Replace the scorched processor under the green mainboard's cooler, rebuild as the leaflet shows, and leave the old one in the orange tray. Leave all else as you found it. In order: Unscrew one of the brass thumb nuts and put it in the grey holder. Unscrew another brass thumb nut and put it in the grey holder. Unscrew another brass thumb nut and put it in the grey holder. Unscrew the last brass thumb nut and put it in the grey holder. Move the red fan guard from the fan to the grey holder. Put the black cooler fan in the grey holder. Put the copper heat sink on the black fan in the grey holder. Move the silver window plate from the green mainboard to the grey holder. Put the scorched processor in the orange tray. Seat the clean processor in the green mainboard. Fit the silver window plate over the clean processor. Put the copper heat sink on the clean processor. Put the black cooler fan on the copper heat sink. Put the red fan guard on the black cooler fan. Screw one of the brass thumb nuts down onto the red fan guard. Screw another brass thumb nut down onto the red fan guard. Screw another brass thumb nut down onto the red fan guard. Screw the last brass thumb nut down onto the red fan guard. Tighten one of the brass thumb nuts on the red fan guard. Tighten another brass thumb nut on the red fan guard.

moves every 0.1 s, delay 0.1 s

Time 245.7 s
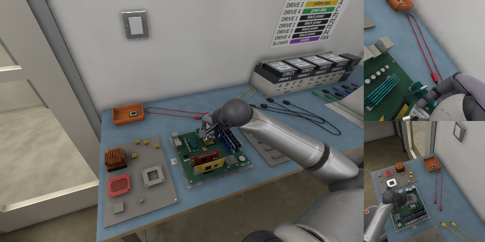C542 R526605350500600500470500595008t513525604i513553605m505537555r491536548e594582289 E470542

R499500500
hold
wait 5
R499500499499500500500
R499501499498499499500
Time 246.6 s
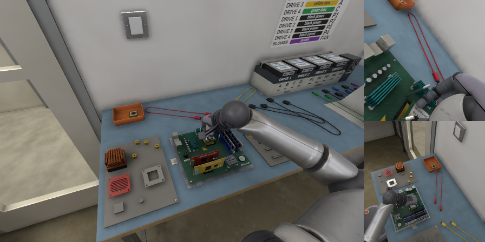C542 R526606350500600500470500595008t513525604i513553605m505537555r491536548e594582289 E470542

R499502500497499499500
R499503500
R500503500497500499500
R500503499
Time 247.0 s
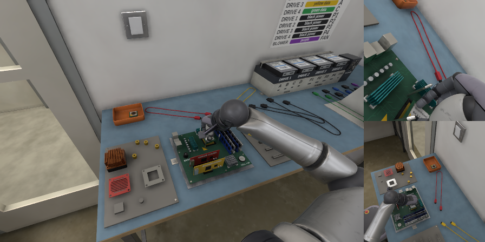C542 R526607350501600497469503595008t513525604i513553605m505537555r491536548e594581290 E470542

R499503500
R499503500
R499502500
R499501499
